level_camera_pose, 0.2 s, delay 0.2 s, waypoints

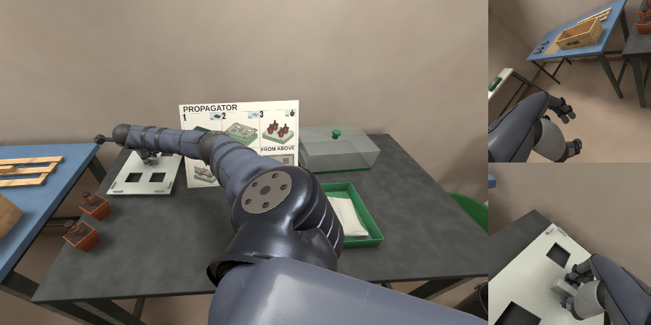R -378 564 629, 0 100 0, -3 1 100, 9, tips 15 33 124, 23 57 125, 5 57 125, -10 40 60, -21 40 54. L -444 377 -255, 0 100 0, 84 0 -54, 34, tips 15 -22 124, 24 -72 126, 6 -71 125, -10 -41 66, -21 -39 60. Base. Head -72 42. Camera 601, 0 67 74, 100 0 0
R405641407500600500497501600009t500500500i500500500m500500500r500500500l500500500 L389594186500600500584500446034t500500500i500500500m500500500r500500500l500500500 B500500500 E500500

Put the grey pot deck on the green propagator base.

R407610397500600500466500594000t502521492i498489496m500489494r500501498l500502497 L389594186500600501585501447033i500501500m500501500 B500500501
